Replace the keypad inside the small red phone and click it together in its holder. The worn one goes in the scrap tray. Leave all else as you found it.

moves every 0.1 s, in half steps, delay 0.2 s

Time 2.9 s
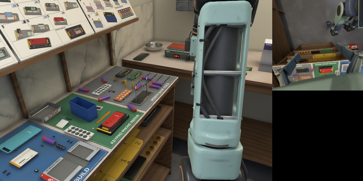C528 R550592432501600500467501406138e533504348

hold
B500499500
B501496499
B501493498
B502489497
B502485496
B502482495
B503479494
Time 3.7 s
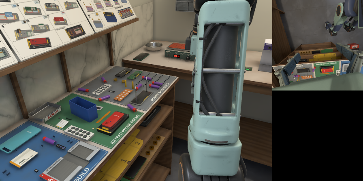C528 R552592436501600501466501406138e534504353

B504476494
B504473493
B504471492
B505469491
B505466491
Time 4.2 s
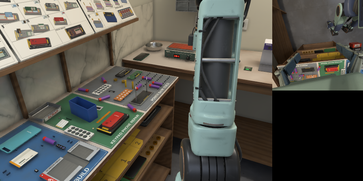C528 R557592448501600500464501407138e537504366

B505465491
B505463491
B505463490
B505462490
B506462489
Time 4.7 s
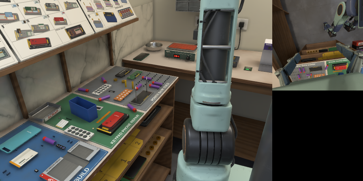C528 R566592466501600500460501408138e543504385

B506462490
B505462490
B505463490
B505464490
B505466491
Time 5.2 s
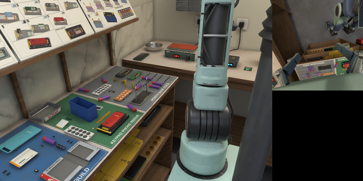C528 R576592486501600500457501410138e550504406

B505468491
B505469492
B504471493
B504474493
B503477493
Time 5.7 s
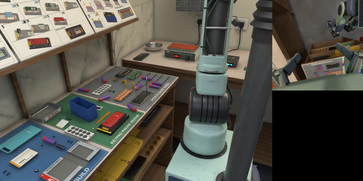C528 R585593503501600500454501411138e556504423

B503481495
B502484496
B502487496
B502490497
B501494499
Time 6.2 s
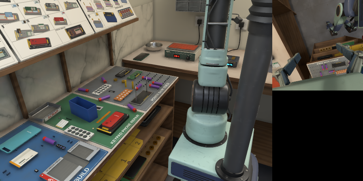C528 R591592513501600500452501412138e560504433

hold
hold
hold
hold
hold
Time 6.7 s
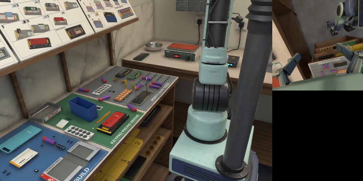C528 R592592514501600500452501413138e561504434

R483504491500506500460
R464510483500514500460
R442516473500520500460
R425520466500526500460
R413524461498532500460
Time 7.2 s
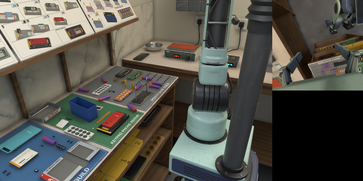C528 R585595511501600500444501417116e559503430

R408524459498534500460
R406526457500534500469
R404526454500534502500
R406524455498534502500
R404526456498536502500
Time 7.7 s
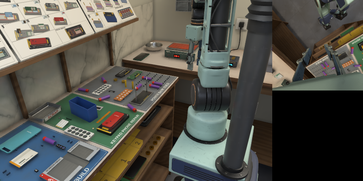C528 R560602500501600501421502439057e555502417

R404526458500536502500
R404526456500534502500
R404526458498534502500
R406526457498536502500
R404526458498536500500
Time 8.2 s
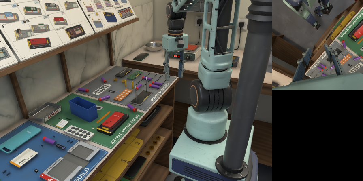C528 R533609488501600500405501468057e554502411

R404526456500534500500
R404526456500534502500
R406524457500536502500
R404526458498536502500
R404526458498536502500
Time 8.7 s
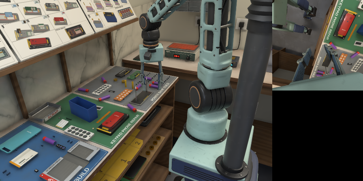C528 R507616476502600500400502501057e551502415

R406526457500534502500
R406526459500536502500
R413528463500544502500
R425528468500546502500e466512545
R438532473500530504500e467514543
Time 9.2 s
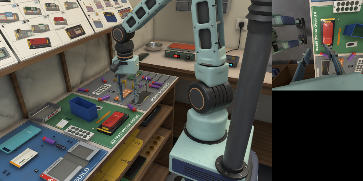C528 R481624465502600500407501536057e542504428

R448538478
R462546483500502502500
R475550488
R488542495
R496528498
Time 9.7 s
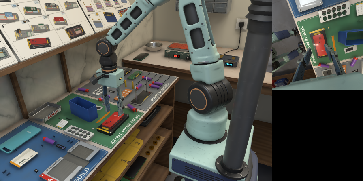C528 R468635459501600500413500549057e532508439

R500514500
R500508500
hold
hold
hold
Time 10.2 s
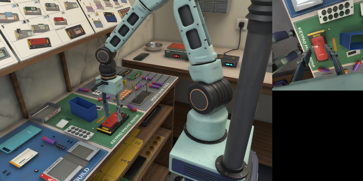C528 R467639459500600500413500549057e529510441

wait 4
R490502501
R484506503500498502500
R488514503
R498520500
R500518500
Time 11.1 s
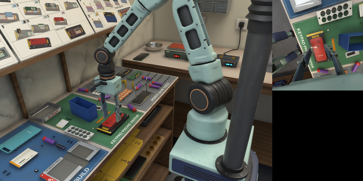C528 R465640460499600500412499548057e528511442

R500512500
hold
hold
R500500500
hold
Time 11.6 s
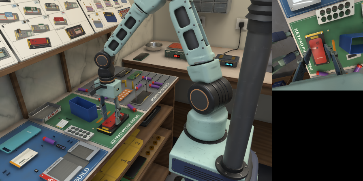C528 R465644460499600500412499548057e526512443

R500500500500500500483
hold
hold
hold
hold
hold
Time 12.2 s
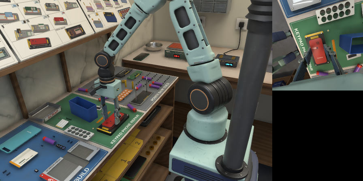C528 R465644460499600500412499548050e526512443

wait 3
R498498500
R498494500
R498494500
R498496500
R500498500
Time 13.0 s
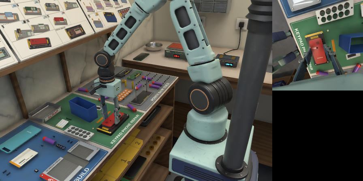C528 R465643460499600500412499548049e527512443

hold
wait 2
R500498500
hold
R500498498
R500498498
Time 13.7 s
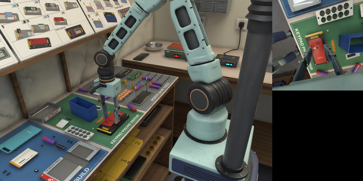C528 R465642460499600500412499548049e527511443

R500496500
hold
R500496500
R500494500
R500490500
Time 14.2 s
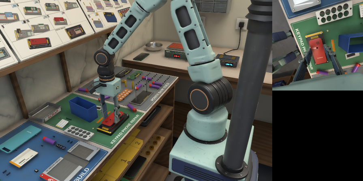C528 R465641460499600500412499548049e527511442

R500490500
R500490500
R500490500
R500492500
R500494500
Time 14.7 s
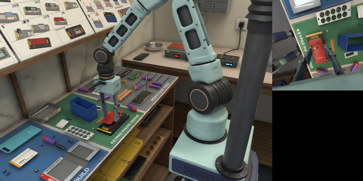C528 R465639459499600500412499548049e529510441

hold
hold
hold
R502506502
R502514502498500500500
R502518502
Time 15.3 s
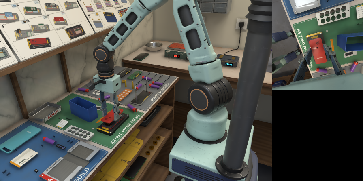C528 R465638460499600500412499548049e529510441

R502518500
R500514500
R500510500
R500506500
R500504500
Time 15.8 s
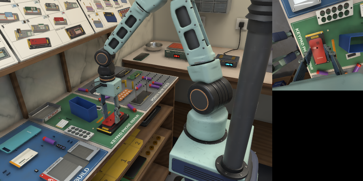C528 R465642460499600499412499548049e527511443

hold
hold
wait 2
R500502500500500500510
R500502500500500500507
hold
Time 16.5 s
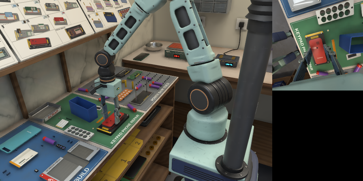C528 R465643460499600499412499548050e527512443

hold
hold
R500498500502500500500
R500496500
R500490498502500498500
R500486500
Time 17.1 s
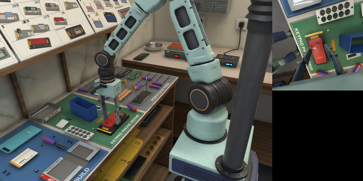C528 R465643460499600500412499548056e527511443

R498488500
hold
R500498500
R500500500500500500478
hold
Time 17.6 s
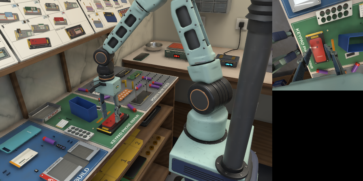C528 R465640460500600501412500548056e527511442

hold
hold
hold
R500504500
R500508500
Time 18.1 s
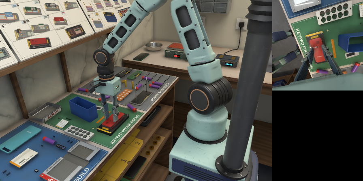C528 R465641460500600501412500548034e527511442

R500510500
R502510500
R502514500
R502520500
R502522500
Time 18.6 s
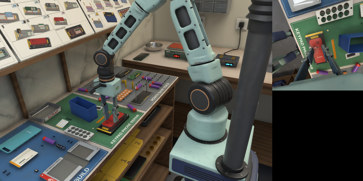C528 R465642460500600501412499548034e526511442

R502522500e495508514
hold
hold
R502518500
R502514500
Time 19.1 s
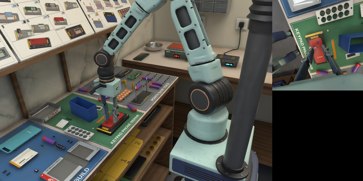C528 R465642460499600501412499548035e526512443

R502506500
R502498500
R502494500
R500490500500500500523
hold
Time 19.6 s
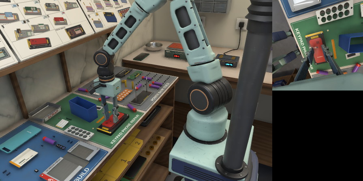C528 R465641460500600501412500548034e527511442

hold
hold
hold
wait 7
R500510500
R500518500
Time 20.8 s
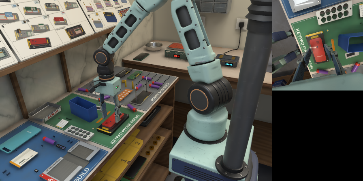C528 R465641460500600501412500548057e527511442

R500518500
R500512500
R500506500
R500502500
hold
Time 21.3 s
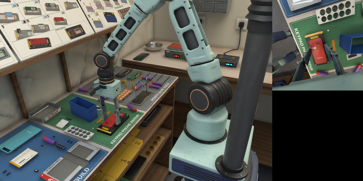C528 R465644460500600501412500548057e526512444

hold
R500500500500500500483
hold
hold
hold
hold
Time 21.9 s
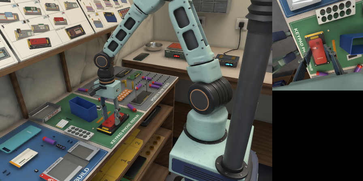C528 R465644460500600501412500548050e526512444

hold
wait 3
R500496500
R500494500
R498492500
hold
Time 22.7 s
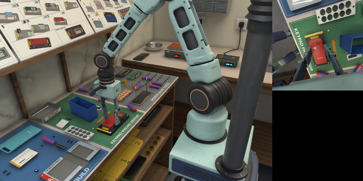C528 R465644460500600500412500548050e526512444

hold
hold
R500498500
hold
R500498500
R500498500
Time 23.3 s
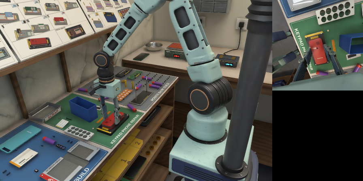C528 R465643460500600501412500548050e526512443

hold
R500498500
R500496500
hold
R502496498
